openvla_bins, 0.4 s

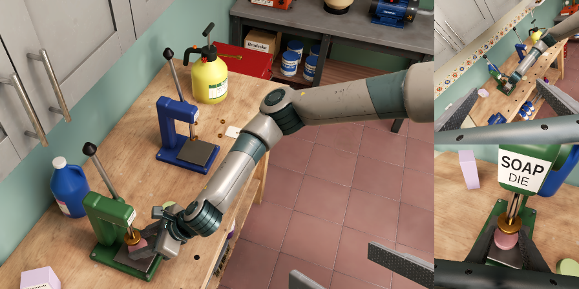R -213 271 1082, -70 40 60, 16 -72 67, 51. L 154 154 503, -51 -17 84, 86 -12 50, 128. Camera 1031, 0 -68 -73

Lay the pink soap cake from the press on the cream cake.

130 125 124 128 128 128 82 128 128 128 128 128 128 255
